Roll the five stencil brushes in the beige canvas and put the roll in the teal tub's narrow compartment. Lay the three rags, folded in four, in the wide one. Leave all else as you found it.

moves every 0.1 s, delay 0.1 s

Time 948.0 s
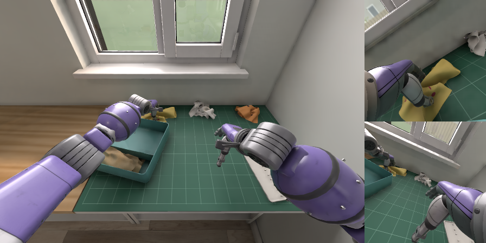C541 R533596326481597513514490598096t515488623i521606624m504607625r487607621e598582257 L466622400507598519500519402042t515482625i521425625m504425625r488424622e440569296 E504542

Lt500495500i500505500m500505500r500505500
Li500505500m500505500r500505500
Lt500495500i500505500m500505500r500505500
Lt500495500i500505500m500505500r500505500
Lt500495500i500505500m500505500r500505500
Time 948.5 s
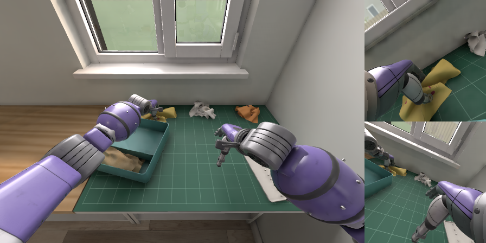C541 R533596326481597513514490598096t515488623i521606624m504607625r487607621e598582257 L466622400507598519500519402027t516475625i521433625m504433625r488432622e440569296 E504542

Lt499495500i500505500m500505500r500505500
Lt499495500i500505500m500505500r500505500
Lt500495500i500505500m500505500r500505500
Lt500494500i500506500m500505500r500505500
Lt500494500i500506500m500505500r500505500
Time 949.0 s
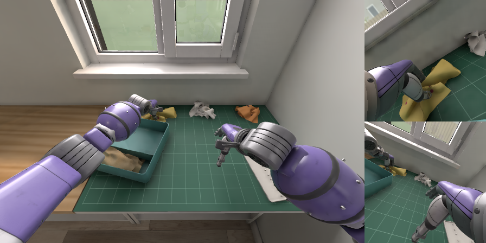C541 R533596326481597513514490598096t515488623i521606624m504607625r487607621e598582257 L466622400507598519501519402012t515467625i521440626m504440625r488440622e440569296 E504542

Lt500494500i500506500m500505500r500505500
Lt500494500i500506500m500505500r500506500
Lt500493499i500507499m500506500r500506500
Lt500492499i500508498m500506499r500506500
Lt500494499m500507499r500505500
